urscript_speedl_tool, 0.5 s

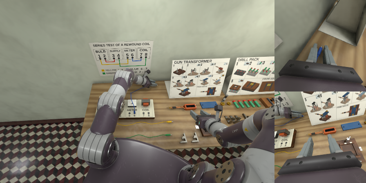R 346 607 305, -5 61 79, 100 1 5, 50. L 148 752 656, 78 56 28, 34 -1 -94, 23. Base. Camera 781, 0 80 60, 100 0 0

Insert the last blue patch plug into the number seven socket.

speedl(in_tool([0.000, 0.000, 0.000, 0.00, 0.00, 0.00]), a=5) # right
rq_move(120) # right
speedl(in_tool([-0.022, 0.000, 0.014, 0.00, 0.00, 0.00]), a=5) # left
rq_move(193) # left
set_base([0.000, 0.000, 0.000])
